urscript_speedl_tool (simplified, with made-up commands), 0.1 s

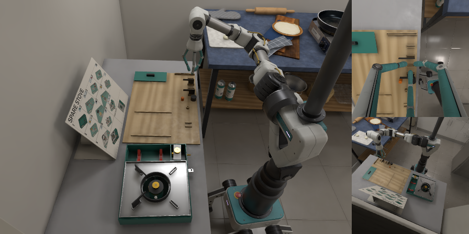R 123 840 1104, 0 100 -1, 86 -1 -50, 22, tips 0 -17 200, 15 9 200, -15 9 200. Base. Camera 963, 3 75 66, 100 -4 0

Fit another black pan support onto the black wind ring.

speedl(in_tool([0.000, 0.000, 0.000, 0.00, 0.00, 0.00]), a=5)
rq_move(223)
set_thumb([0.000, 0.000, 0.000])
set_index([0.000, 0.000, 0.000])
set_middle([0.000, 0.000, 0.000])
set_base([0.000, 0.000, 0.00])
